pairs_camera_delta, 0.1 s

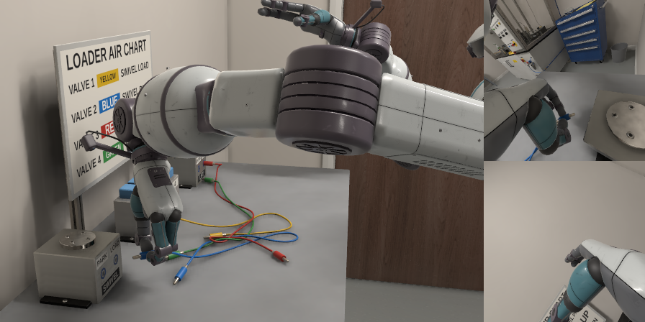R 99 -363 1308, -83 4 -56, -51 -47 72, 119, tips 21 -14 152, 30 130 154, 6 130 155. L -158 170 930, -11 96 27, -58 -28 76, 0, tips 24 -44 133, 28 -70 135, 9 -56 79. Camera 488, 0 -96 -30

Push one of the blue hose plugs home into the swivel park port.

R: position x=+2 y=-1 z=-2 rotation rx=+0.1 ry=+0.0 rz=+0.0 index index_x=+0 index_y=+0 index_z=+0 | L: position x=+8 y=-7 z=-13 rotation rx=+2.5 ry=+2.6 rz=+8.6 thumb thumb_x=+4 thumb_y=-19 thumb_z=-10 index index_x=+3 index_y=+18 index_z=-11 middle middle_x=+0 middle_y=+1 middle_z=+1
